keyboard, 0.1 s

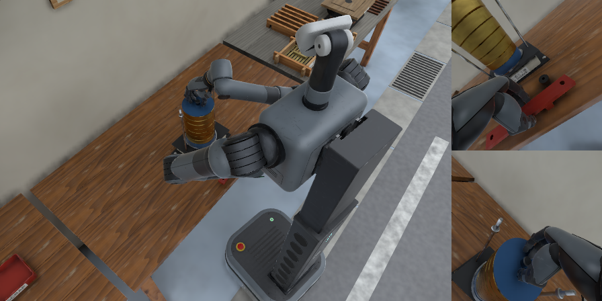R -110 982 936, 1 100 1, -87 0 49, 33, tips 17 23 123, 26 75 124, 6 70 124, -15 71 121. L 52 1244 813, 1 100 0, 80 -1 -60, 22, tips 17 -27 123, 25 -65 125, 6 -65 124, -14 -65 121. Base. Camera 1274, 0 82 58, 100 0 0

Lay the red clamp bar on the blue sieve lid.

R> x1 index 0 -2 -1 L> r5 x15 ring -1 -1 0
